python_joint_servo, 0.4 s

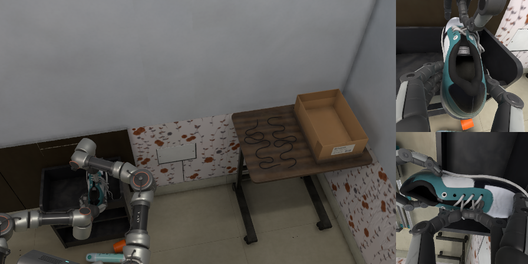R joints 101 29 -99 80 103 -90 50, 679 -222 529, -5 0 -100, 100 -1 -5, 0, tips 0 -9 128, 23 96 135, 0 6 132, -23 96 135. L joints 98 -8 -110 92 -153 68 14, 603 -184 470, 84 -34 -43, -38 -93 -1, 74, tips 0 48 145, 23 -41 147, 0 -43 147, -23 -48 147. Torso joints 187. Base. Camera -541 -318 2212, 60 -22 -77, -36 -93 -2
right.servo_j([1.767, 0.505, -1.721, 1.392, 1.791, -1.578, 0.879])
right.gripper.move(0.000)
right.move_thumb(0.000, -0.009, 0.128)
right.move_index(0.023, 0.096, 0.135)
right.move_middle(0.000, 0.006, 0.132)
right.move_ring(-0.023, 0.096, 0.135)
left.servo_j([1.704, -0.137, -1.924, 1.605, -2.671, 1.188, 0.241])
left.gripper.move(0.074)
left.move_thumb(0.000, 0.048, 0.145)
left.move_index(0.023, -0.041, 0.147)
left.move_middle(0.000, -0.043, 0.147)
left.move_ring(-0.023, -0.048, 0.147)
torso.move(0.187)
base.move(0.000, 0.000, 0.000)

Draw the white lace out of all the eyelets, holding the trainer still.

right.servo_j([1.799, 0.585, -1.736, 1.432, 1.806, -1.593, 0.837])
right.move_thumb(0.000, -0.006, 0.127)
right.move_index(0.023, 0.088, 0.140)
right.move_middle(0.000, -0.001, 0.128)
right.move_ring(-0.023, 0.089, 0.140)
left.servo_j([1.703, -0.138, -1.925, 1.600, -2.669, 1.185, 0.237])
left.gripper.move(0.059)
left.move_thumb(0.000, 0.023, 0.142)
left.move_index(0.023, -0.028, 0.145)
left.move_middle(0.000, -0.028, 0.145)
left.move_ring(-0.023, -0.034, 0.146)
